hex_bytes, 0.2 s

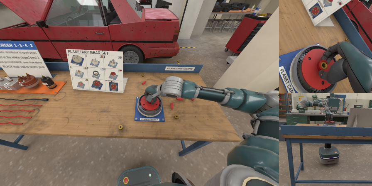R 65 458 351, -1 100 1, -52 -2 85, 26, tips 14 26 124, 24 67 125, 6 67 125, -11 43 56, -22 42 51. Base. Head -9 48. Camera 1390, 0 74 67, 100 0 0

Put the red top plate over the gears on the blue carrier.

7FF80283B800800800E148168017FF800800800800800800800800800800800800800800800800800
